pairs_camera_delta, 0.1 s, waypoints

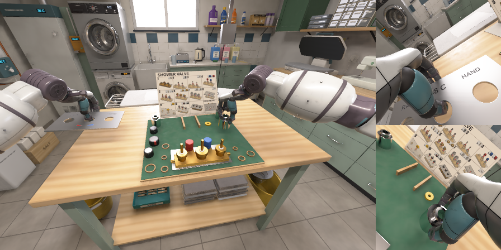R 195 -40 725, 0 83 55, -42 -50 76, 34, tips 22 21 153, 22 96 155, 9 54 82. L -473 -52 697, -3 72 69, 17 68 -71, 50, tips 21 -23 153, 30 -93 154, 6 -94 155. Base. Head -10 33. Camera 479, 0 -84 -55

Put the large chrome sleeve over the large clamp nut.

R: position x=-50 y=+7 z=-82 rotation rx=-0.4 ry=-0.4 rz=+0.3 grip=-15 thumb thumb_x=+1 thumb_y=+14 thumb_z=-2 index index_x=+1 index_y=-15 index_z=-2 middle middle_x=+0 middle_y=+2 middle_z=-3 | L: position x=+1 y=-1 z=-1 rotation rx=-0.5 ry=-0.1 rz=-0.8 grip=-15 thumb thumb_x=+1 thumb_y=-14 thumb_z=-2 index index_x=+0 index_y=+9 index_z=-1 middle middle_x=+0 middle_y=+3 middle_z=-1 | base forward=+0 left=+0 turn_left=+0.0 | head pan=+0.0 tilt=+0.1
